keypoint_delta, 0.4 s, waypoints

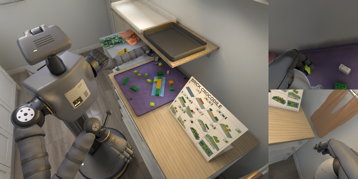R -117 772 298, 0 100 0, 92 0 -40, 96, tips 15 -12 123, 21 106 124, 4 106 125, -13 107 122, -28 104 102. L 166 900 1115, 22 95 -20, -66 0 -75, 26, tips 15 -18 124, 15 -75 125, 7 -43 74, -10 -40 66, -21 -39 60. Base. Camera 976, -5 74 67, 100 7 0

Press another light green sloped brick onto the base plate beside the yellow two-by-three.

R500500500 L503500516539501526492501548t500500500i500499500m500500500r500500500l500500500
